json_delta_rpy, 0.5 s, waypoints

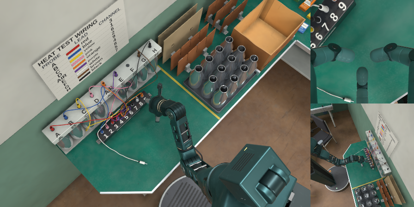R 486 -240 154, 21 -19 -96, -98 -5 -20, 26, tips 0 -21 137, 19 11 137, -18 10 136. Base. Camera 204 224 1505, 21 -33 -92, -84 -54 1

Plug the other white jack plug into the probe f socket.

{"arm": {"position": {"x": -50.8, "y": 155.2, "z": -70.1}, "rotation": {"roll": 5.5, "pitch": 31.3, "yaw": 11.6}, "thumb": {"thumb_x": 0.0, "thumb_y": 0.2, "thumb_z": -0.5}, "index": {"index_x": 0.0, "index_y": 0.3, "index_z": -0.1}, "middle": {"middle_x": 0.1, "middle_y": 0.1, "middle_z": 0.1}}}
